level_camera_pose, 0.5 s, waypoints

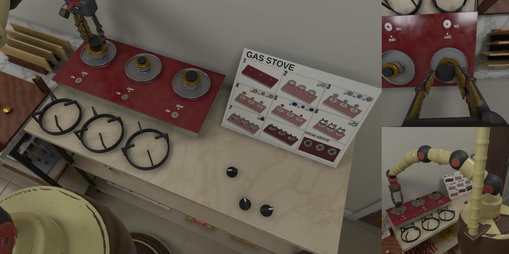R -376 765 840, 1 100 -1, -92 1 39, 56. Base. Camera 1790, -1 87 50, 100 1 0
R406691460501600499408501539056 B500500500

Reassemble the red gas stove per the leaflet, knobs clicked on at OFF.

R403692462500600500408500539046 B501500501
